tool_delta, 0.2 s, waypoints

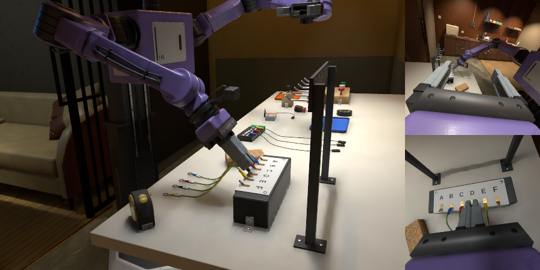R 84 264 666, 62 75 -20, -37 6 -93, 4. L 300 -68 1124, -66 7 -75, -75 -3 66, 94. Camera 354, -1 29 96, 100 4 0

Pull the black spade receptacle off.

R500497491490500500496 L502504500500500500500
